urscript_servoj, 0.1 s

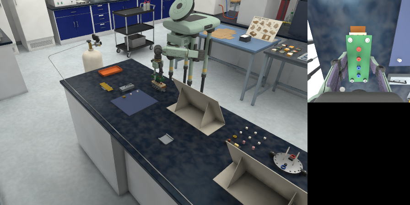R joints -90 104 70 125 67 98 51, 555 146 113, 0 0 -100, 100 -1 0, 56. Torso joints 610. Base. Camera 1719 1460 1027, -54 -63 -56, -76 65 0
servoj([-1.5646, 1.8182, 1.2202, 2.1822, 1.1645, 1.7056, 0.8945])
rq_move(137)
set_torso([0.610])
set_base([0.000, 0.000, 0.0000])

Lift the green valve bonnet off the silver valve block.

servoj([-1.4555, 1.8674, 1.2146, 2.1542, 1.1266, 1.6915, 0.8053])
rq_move(157)
set_base([0.000, 0.000, -0.0002])
